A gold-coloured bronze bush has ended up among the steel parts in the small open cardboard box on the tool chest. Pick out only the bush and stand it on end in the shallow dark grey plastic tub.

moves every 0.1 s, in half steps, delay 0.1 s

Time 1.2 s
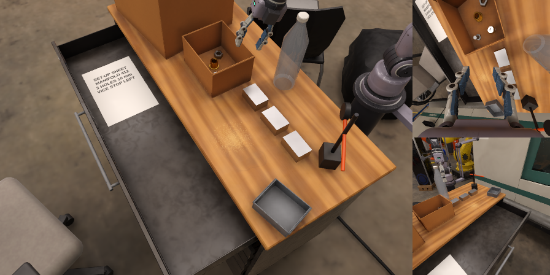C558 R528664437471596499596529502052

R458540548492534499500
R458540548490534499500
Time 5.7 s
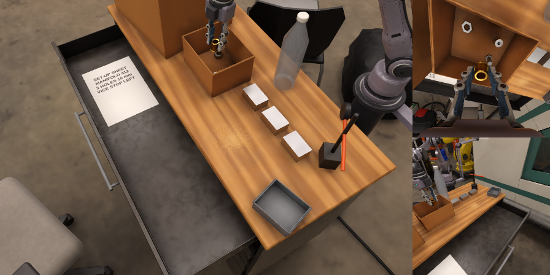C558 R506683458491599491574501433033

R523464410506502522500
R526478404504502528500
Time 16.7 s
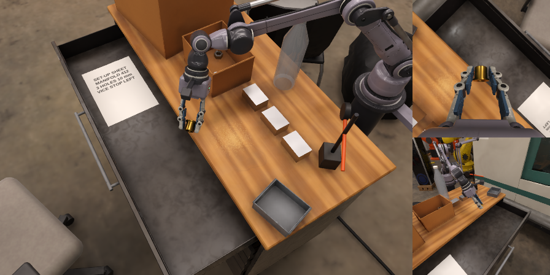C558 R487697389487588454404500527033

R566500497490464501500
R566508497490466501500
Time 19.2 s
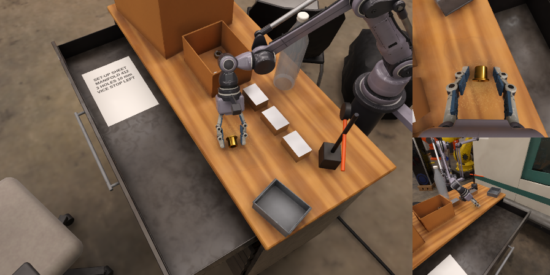C558 R517717387508582443401500487052

R500498500508500501500
R500494498522500504500
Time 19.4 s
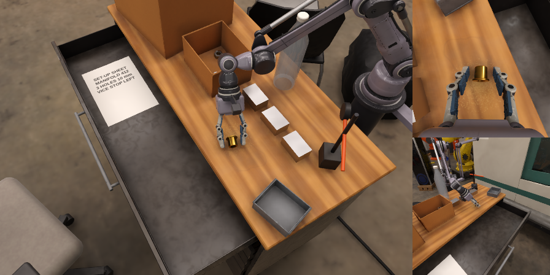C558 R517717388508582444401500487052

R500492496535500505500
R500494496537500505500
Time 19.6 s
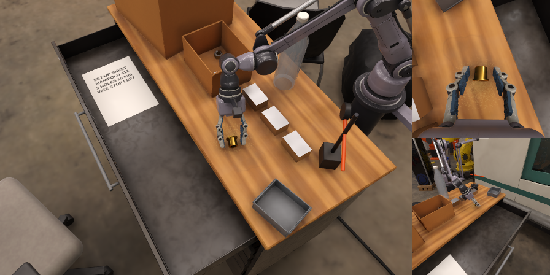C558 R517716387506588452401500487052

R502496498537500505500
R500498498537500505500
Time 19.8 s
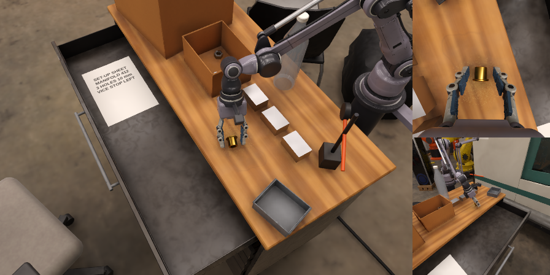C558 R517716387505594465401500486052

R500498496537500505500
R500500496537500505500
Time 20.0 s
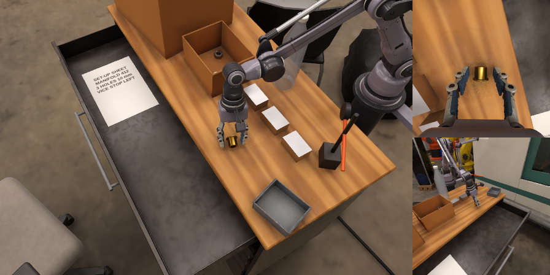C558 R517716387503598478401500486052

R500500496537500505500
R502500498537500505500
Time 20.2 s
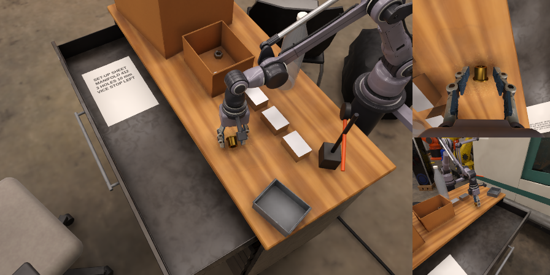C558 R517716386501600492401500487052

R502500498537500505500
R500500496537500507500
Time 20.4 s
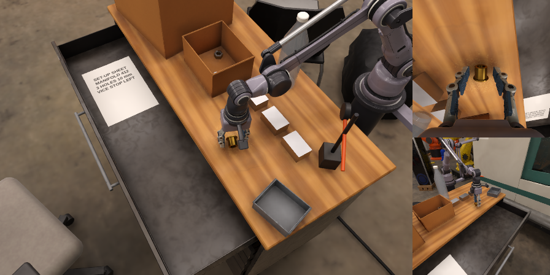C558 R517715386500600506401500487052

R500502496537500505500
R500502496537500505500
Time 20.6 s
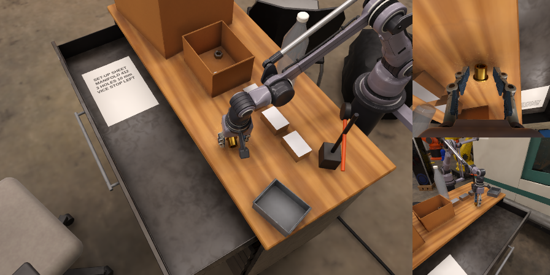C558 R517715385497598520401500487052

R500502498537500505500
R502502498537500505500
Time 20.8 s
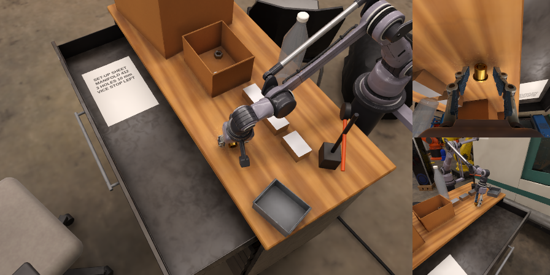C558 R517716385495594533401500487052

R502504496537500505500
R500504496537500505500
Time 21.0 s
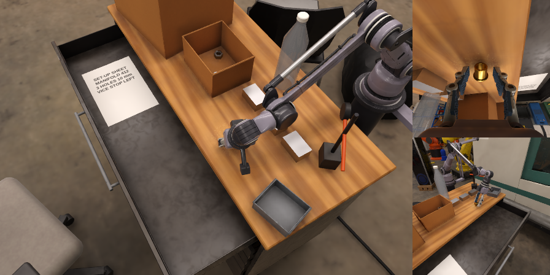C558 R517716385494589546401500487052

R500504498537500505500
R500504498537500505500
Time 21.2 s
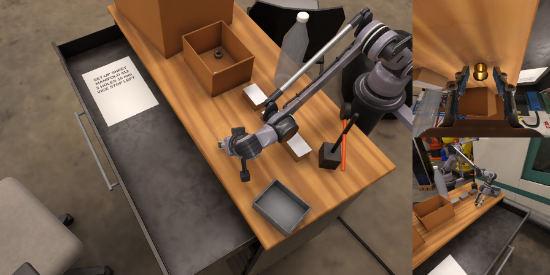C558 R517716385492581557401500487052

R502502496528500504500
R502500498514500501500
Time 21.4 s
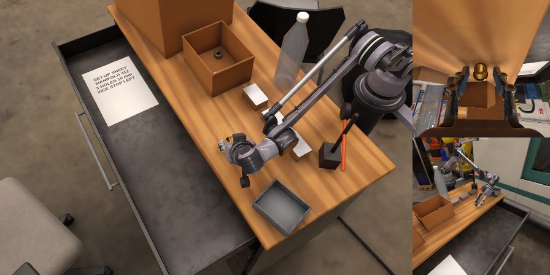C558 R517717384491573568401500487052

hold
hold
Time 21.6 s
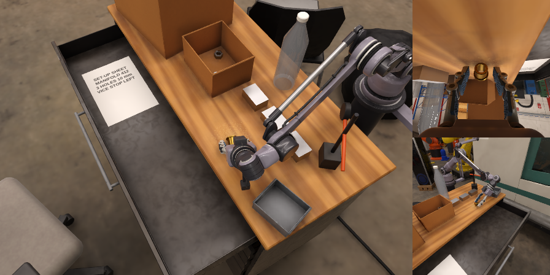C558 R517717384491571570401500487052

R498502502
R498502504500500500478
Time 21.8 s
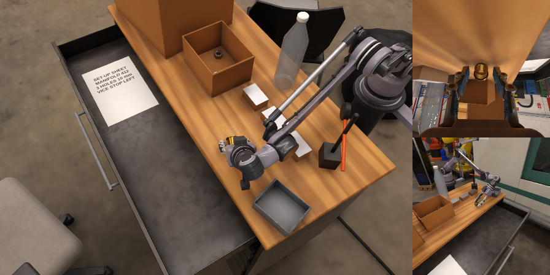C558 R517717384491571570401500487052

R500502502
hold
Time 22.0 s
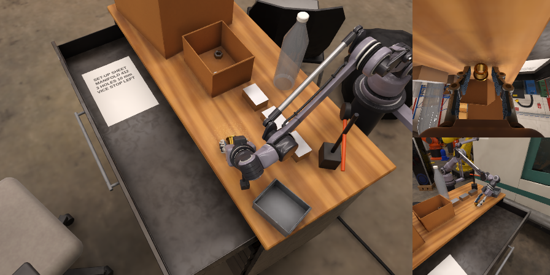C558 R517717385491571570401500487037

hold
R500498500
R500482500
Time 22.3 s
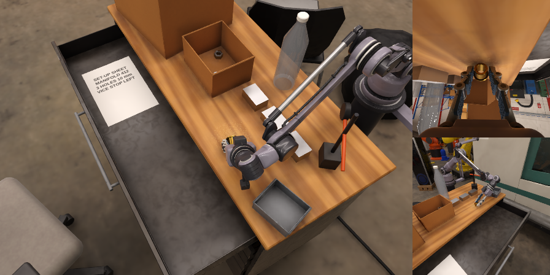C558 R517717385491571570401500487033

R500460500
R500444500
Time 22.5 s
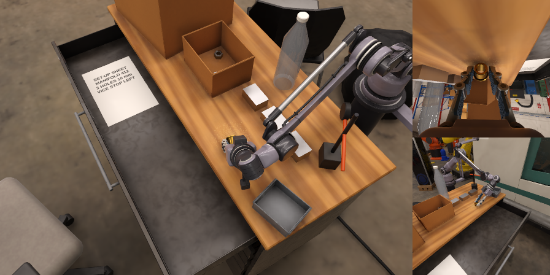C558 R517715384491571570401500487033

R500440500
R500460500
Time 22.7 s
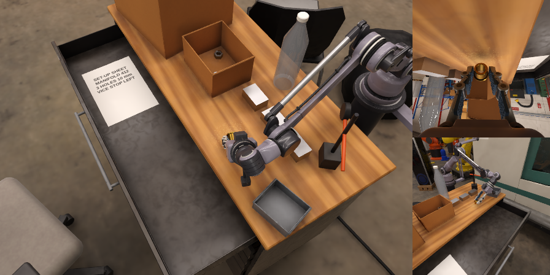C558 R517709384491571570401500487033

hold
hold
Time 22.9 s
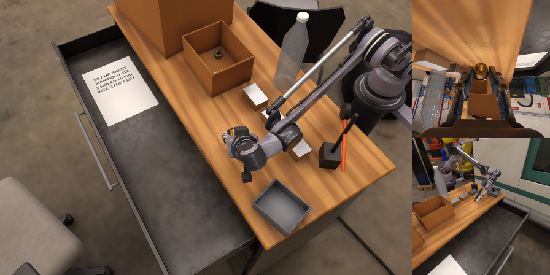C558 R517705384491571570401500487033

R500500500
R502498496
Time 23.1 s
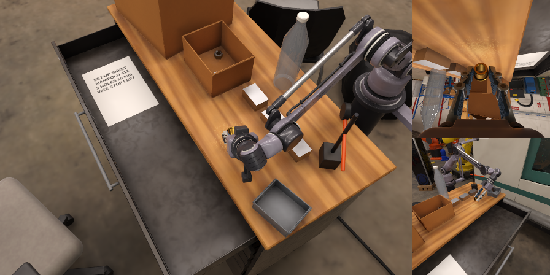C558 R517704384491571570401500487033

R514490477492498495500
R527482456483496487500
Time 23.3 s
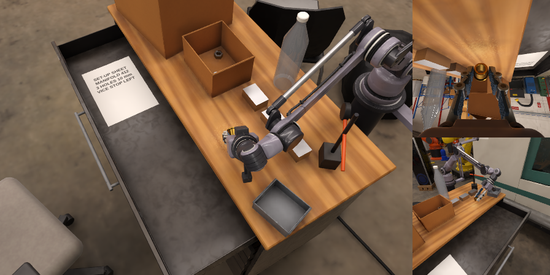C558 R518704384491571570401500487033

R526482454476494482500
R523486462474494478500
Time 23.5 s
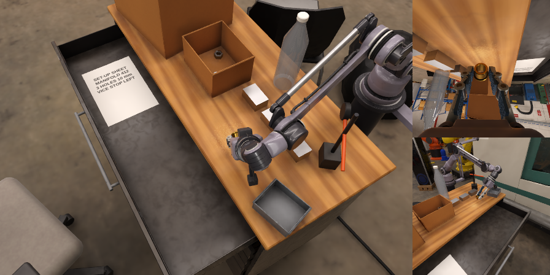C558 R521702378494577564401505485033

R519488466472494476500
R518488469470494478500
